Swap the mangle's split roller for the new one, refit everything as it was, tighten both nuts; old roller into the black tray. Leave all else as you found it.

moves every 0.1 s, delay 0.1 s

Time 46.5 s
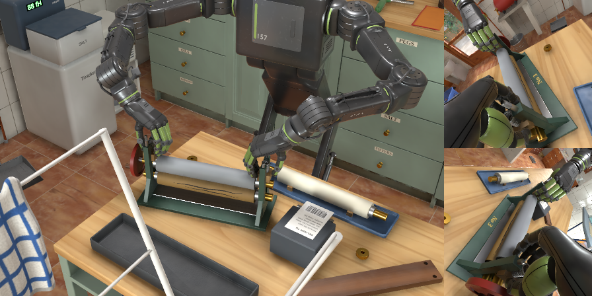C536 R455719543494598481596500472036t514522624i521572625m504573625r487573622l472575609e434668630 L528720522497600501596503472030t515475624i521430625m504430626r487433622l472431609e615676550

Rt502508499i500497499m500499499r500496500 L500500501r500504498
R497507502t502509499 Lt502476492i499516496m500509498r501507498l500502500
R497507502t502509499i500498499m500499500 Lr501506498
Rt502508499i500498500 Lm501508498r501504499
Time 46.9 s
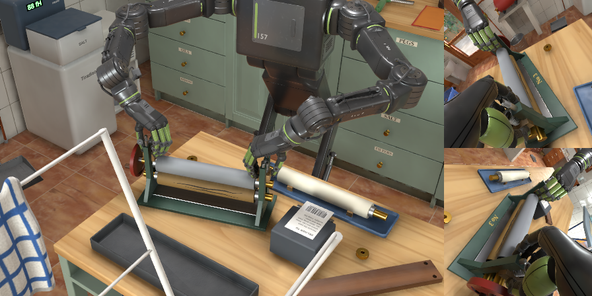C536 R455720543493598481596501471031t513524623i521569625m504571624r487567622l472569609e434668630 L528720522497600501596503472027t515472624i520431625m504430625r487435621l472432610e615677550

Rt502508499i500497500 Lt502475491
R500506501i500495500m500499500
Rt502509498i500495499
Rt502510497i499494498m500498499
Rt502511497i499493498
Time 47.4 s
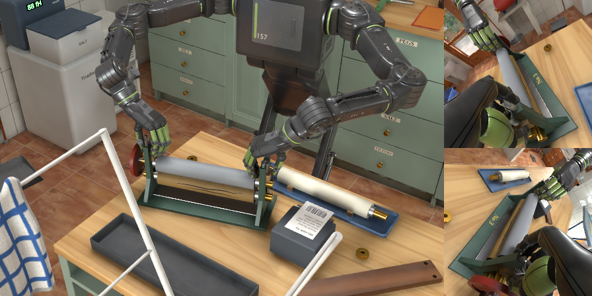C536 R454720543493598481596501471028t514527623i521569625m504570624r487567622l472569609e434668630 L528720522497600501596503472026t516472624i521431625m504431625r488435622l472434610e615677550

R500505501t502512497 L500499501
R501499501t502513497 L500493501
R501492501t502514497i500492498m500497500 L500486501
R501481501t502515496i500491497m500497499 L500477501
R502471502t502518495i500487497m500495499r500498500l500498500 L500472501
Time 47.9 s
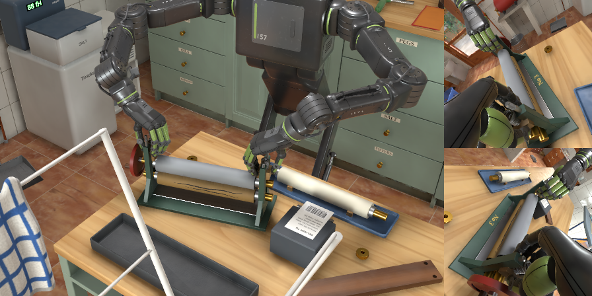C536 R454719543494598482596501472023t514530623i521568624m504569624r487567622l472569609e434668630 L528717522498600501596502472026t516472624i521431625m504431625r488435622l472434610e615676550

R501469503t502512496i500493499m500495499r500496500l500497500 L500470501
R500470502t501506499i500495500l500496500e502485499 L500471501
R500467501t501506498i499495499m500494499r500497500e503483498 L500467501
R501464501t500507498i499494499r500497500l500497500e504483497 L499464502t500475491i500516495m500507498r500504499
